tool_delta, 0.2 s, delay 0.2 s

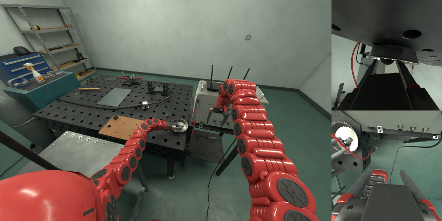R 315 527 486, 0 100 0, 97 0 -25, 80. L 104 694 601, 82 46 34, -48 23 85, 52. Camera 742, 0 65 76, 100 0 0

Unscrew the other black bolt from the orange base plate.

R500500500500500500500 L491498495500500500500
